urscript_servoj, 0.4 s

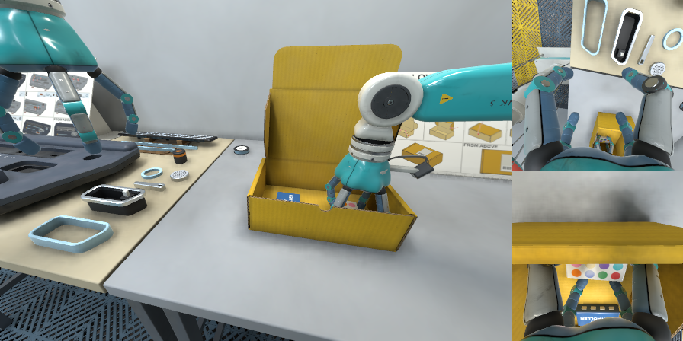R joints 61 45 -70 100 -109 84 122, 439 -185 837, 0 -1 -100, -56 83 -1, 63, tips 0 -41 123, 33 0 123, 0 35 123, -30 0 122. L joints 68 61 -54 117 -90 99 114, 405 233 1009, 1 -1 -100, 70 71 0, 91, tips 0 52 123, 52 0 123, 0 -52 123, -52 0 123. Torso joints 463. Base. Head 0 29. Camera 168 0 1083, 88 0 -48, 0 -100 0
servoj([1.0613, 0.7782, -1.2177, 1.7420, -1.8974, 1.4627, 2.1335]) # right
rq_move(127) # right
set_thumb([0.000, -0.041, 0.123]) # right
set_index([0.033, 0.000, 0.123]) # right
set_middle([0.000, 0.035, 0.123]) # right
set_ring([-0.030, 0.000, 0.122]) # right
servoj([1.1940, 1.0601, -0.9345, 2.0402, -1.5646, 1.7234, 1.9983]) # left
rq_move(72) # left
set_thumb([0.000, 0.052, 0.123]) # left
set_index([0.052, 0.000, 0.123]) # left
set_middle([0.000, -0.052, 0.123]) # left
set_ring([-0.052, 0.000, 0.123]) # left
set_torso([0.463])
set_base([0.000, 0.000, 0.0000])
set_head([0.0014, 0.5001])

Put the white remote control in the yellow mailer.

servoj([1.0658, 0.7786, -1.2230, 1.7427, -1.8942, 1.4598, 2.1365]) # right
rq_move(126) # right
set_thumb([0.000, -0.043, 0.123]) # right
set_index([0.034, 0.000, 0.124]) # right
set_middle([0.000, 0.036, 0.123]) # right
set_ring([-0.032, 0.000, 0.122]) # right
servoj([1.1722, 1.0790, -0.9352, 2.0442, -1.5751, 1.7103, 1.9909]) # left
set_ring([-0.051, 0.000, 0.123]) # left
set_base([0.000, 0.000, -0.0003])
set_head([-0.0010, 0.4996])
